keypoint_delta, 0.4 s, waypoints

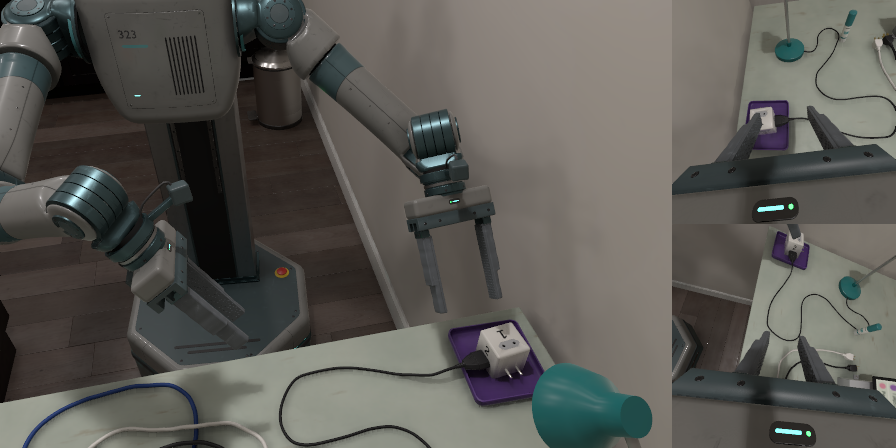R -140 629 515, 58 81 -4, 22 -21 -95, 52. L 207 663 597, 21 74 -63, -95 0 -32, 84. Camera 811, 0 65 76, 100 0 0

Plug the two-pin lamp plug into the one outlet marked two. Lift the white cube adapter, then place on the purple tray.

R500500500 L476493502499494493499496493
